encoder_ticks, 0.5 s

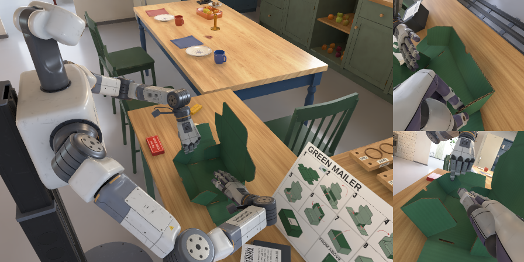R joints 45 46 -65 73 132 -70 -75, 476 -174 812, -33 43 -84, 18 90 39, 30, tips 55 104 75, 27 144 97, 4 154 102, -18 145 98, -39 121 87. L joints 45 38 -58 111 71 -75 -33, 442 82 856, 6 14 -99, 2 99 14, 0, tips 16 -37 124, 17 -49 125, 6 -45 62, -10 -42 56, -22 -41 51. Torso joints 699. Base. Camera 123 -854 1700, 29 74 -60, 93 -38 -2
2562,2576,1311,2882,3548,1248,1192,30,55,104,75,27,144,97,4,154,102,-18,145,98,-39,121,87,2559,2483,1385,3312,2852,1194,1672,0,16,-37,124,17,-49,125,6,-45,62,-10,-42,56,-22,-41,51,699,0,0,2048

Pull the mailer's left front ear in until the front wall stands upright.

2566,2565,1303,2858,3547,1235,1204,30,55,104,74,27,144,97,4,153,103,-17,145,97,-42,120,87,2588,2430,1382,3191,2904,1169,1622,0,18,-62,112,22,-24,111,6,-45,62,-10,-42,56,-21,-41,52,698,0,0,2048
